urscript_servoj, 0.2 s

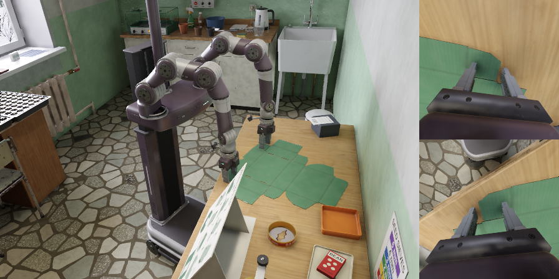R joints -16 44 41 87 32 7 -16, 390 -81 15, 0 7 -100, 0 100 7, 56. L joints 13 43 43 87 30 8 -43, 391 246 15, 1 -7 -100, 1 100 -7, 55. Torso joints 786. Base. Camera 1059 -1065 947, -53 67 -52, 80 60 -5
servoj([-0.2708, 0.7737, 0.7131, 1.5238, 0.5610, 0.1293, -0.2878]) # right
rq_move(104) # right
servoj([0.2204, 0.7515, 0.7455, 1.5221, 0.5316, 0.1469, -0.7521]) # left
rq_move(106) # left
set_torso([0.786])
set_base([0.000, 0.000, 0.0000])

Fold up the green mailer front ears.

servoj([-0.2680, 0.7673, 0.7506, 1.4831, 0.5969, 0.1476, -0.3225]) # right
rq_move(101) # right
servoj([0.2231, 0.7466, 0.7703, 1.4969, 0.5569, 0.1608, -0.7783]) # left
rq_move(103) # left
set_torso([0.785])
